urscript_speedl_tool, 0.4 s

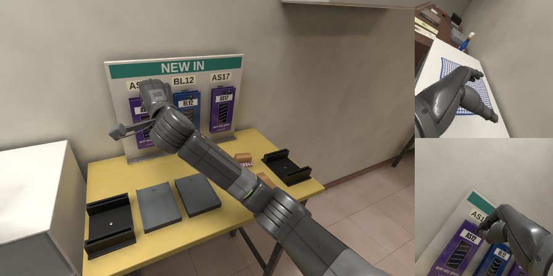R -164 245 542, -33 57 75, -23 -82 52, 0, tips 14 41 124, 23 48 125, 6 50 125, -10 40 60, -21 39 55. L -515 281 285, -39 18 90, 92 -1 40, 96, tips 15 12 123, 21 -105 124, 4 -106 126, -13 -107 122, -28 -105 102. Base. Head -24 29. Camera 501, 2 56 83, 100 -4 0

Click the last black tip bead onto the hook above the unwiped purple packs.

speedl(in_tool([-0.001, -0.007, 0.025, 0.00, 0.00, 0.00]), a=5) # right
rq_move(255) # right
set_thumb([0.002, 0.025, -0.010]) # right
set_index([-0.004, -0.010, -0.006]) # right
set_middle([-0.001, -0.012, -0.007]) # right
set_ring([0.000, 0.002, 0.001]) # right
set_little([-0.002, 0.002, -0.003]) # right
speedl(in_tool([0.002, 0.001, -0.004, 0.00, 0.00, 0.00]), a=5) # left
rq_move(1) # left
set_thumb([0.000, 0.000, 0.000]) # left
set_index([0.000, 0.000, 0.000]) # left
set_middle([0.000, 0.000, 0.000]) # left
set_ring([0.000, 0.000, 0.000]) # left
set_little([0.000, 0.000, 0.000]) # left
set_base([0.000, 0.000, 0.000])
set_head([0.00, 0.00])
